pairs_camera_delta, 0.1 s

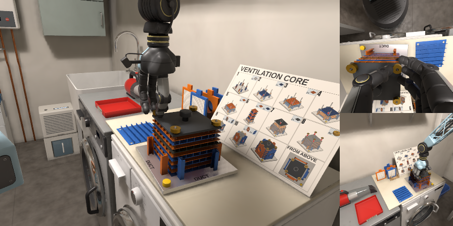R -37 -16 665, -3 93 36, -38 -34 86, 21, tips 0 -20 176, 30 13 177, 0 24 179, -30 13 176. Base. Camera 402, 3 -93 -36

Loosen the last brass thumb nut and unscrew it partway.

position x=+1 y=+0 z=+0 rotation rx=+0.7 ry=-21.0 rz=-8.1 grip=-15 thumb thumb_x=+0 thumb_y=+6 thumb_z=-2 index index_x=+0 index_y=+1 index_z=+0 middle middle_x=+0 middle_y=-12 middle_z=-4 ring ring_x=+0 ring_y=+1 ring_z=+0 | base forward=+0 left=+0 turn_left=+0.0
